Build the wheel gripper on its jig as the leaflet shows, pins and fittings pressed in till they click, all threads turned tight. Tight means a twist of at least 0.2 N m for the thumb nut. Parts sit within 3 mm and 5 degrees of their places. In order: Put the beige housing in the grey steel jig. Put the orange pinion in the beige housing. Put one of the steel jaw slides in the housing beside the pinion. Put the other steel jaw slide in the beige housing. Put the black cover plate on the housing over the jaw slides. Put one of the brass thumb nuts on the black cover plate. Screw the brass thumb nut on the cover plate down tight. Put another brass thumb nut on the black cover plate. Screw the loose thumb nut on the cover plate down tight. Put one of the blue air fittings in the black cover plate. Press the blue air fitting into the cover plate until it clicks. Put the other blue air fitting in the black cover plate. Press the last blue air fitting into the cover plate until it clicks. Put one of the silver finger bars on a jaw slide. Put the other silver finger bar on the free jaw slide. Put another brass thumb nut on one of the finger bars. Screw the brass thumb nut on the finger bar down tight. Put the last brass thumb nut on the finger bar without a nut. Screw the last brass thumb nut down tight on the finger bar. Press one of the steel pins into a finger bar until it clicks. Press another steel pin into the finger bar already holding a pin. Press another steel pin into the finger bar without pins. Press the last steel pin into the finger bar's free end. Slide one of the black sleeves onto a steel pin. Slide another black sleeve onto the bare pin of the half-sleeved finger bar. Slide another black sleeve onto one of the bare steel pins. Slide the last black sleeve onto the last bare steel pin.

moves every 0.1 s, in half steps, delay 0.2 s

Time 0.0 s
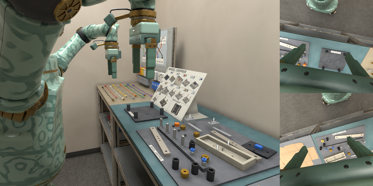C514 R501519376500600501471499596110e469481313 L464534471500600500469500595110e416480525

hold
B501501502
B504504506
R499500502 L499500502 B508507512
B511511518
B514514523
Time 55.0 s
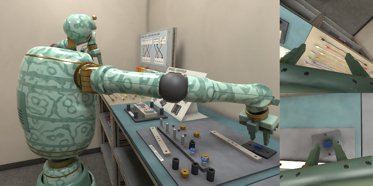C514 R614590407537590522553499415037e523529384 L421534572515598513434500575110e347502581

R499516497
hold
hold
R500498500500500500463
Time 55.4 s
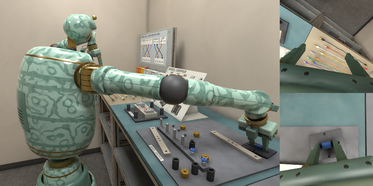C514 R614594406537590522553499415037e524531384 L421534572515598513434500575110e347502581

hold
hold
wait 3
R497478501
R494456506
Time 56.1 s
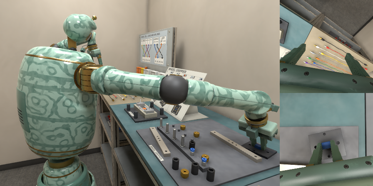C514 R614594406537590522553499415023e524531385 L421534572515598513434500575110e347502581

R472450522
R449456540500502500500
R432468556502504501500
R420480565502504501500
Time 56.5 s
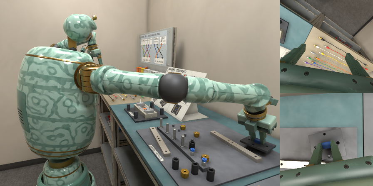C514 R611586410537590521553498415023e520528378 L422534572515598513434500575110e347502581

R417488568502504501500
R417488568502504501500
R417488570499504502500
R417488570499504502500
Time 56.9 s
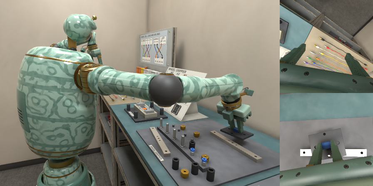C514 R593582426539590521549499413023e514528370 L421534572515598513434500575110e347502581

R417488570
R417488570502504501500
R417488570
R419488571499504502500e520488523
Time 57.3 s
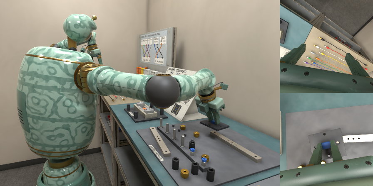C514 R577579439539590520547499412023e514528370 L421534572515598513434500575110e347502581

R420488573499504502500e528482532
R422488574500504500500e533480542
R422488572500504500500
R424486572499504502500
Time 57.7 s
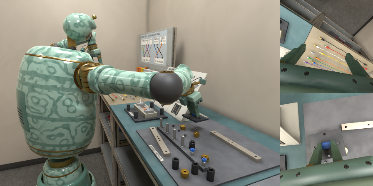C514 R560577455540590519544499410023e519525377 L421534572515598513434500575110e347502581

R424486574501504503500
R424488574
R426488575500502500500e533470588
R427488577500504500500e529466600
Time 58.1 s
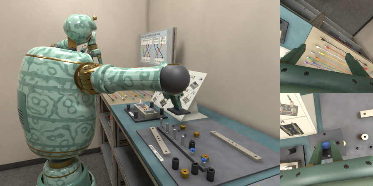C514 R544574471540590518541500409023e527520391 L421534572515598513434500575110e347502581

R427486577500504500500
R428486576500504500500
R429486576500504500500
R429488578502504501500
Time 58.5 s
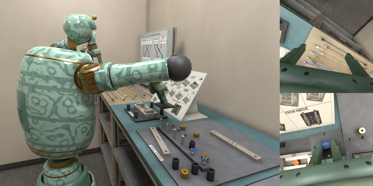C514 R527572490541590516538499408023e532514415 L421534572515598513434500575110e347502581

R429488578502504501500
R431494572
R443514560500502500500
R459536542
